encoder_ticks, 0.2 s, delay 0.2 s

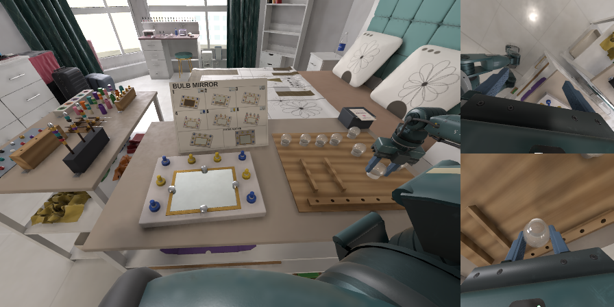R joints 95 105 -108 79 -87 74 17, 248 -681 879, 4 0 -100, -69 -72 -2, 45. L joints 135 80 -111 128 111 -103 144, 311 322 1086, 1 0 -100, 100 7 1, 110. Torso joints 395. Base. Head -26 42. Camera 104 -37 1330, 67 -33 -67, -44 -90 0
3123,3244,816,2943,1053,2893,2246,45,3580,2955,790,3506,3306,874,3682,110,395,0,0,2048,1751,2526

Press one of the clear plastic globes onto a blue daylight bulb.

3130,3269,890,3152,1002,2979,2400,34,3581,2955,791,3505,3308,872,3682,110,393,0,0,2048,1751,2526
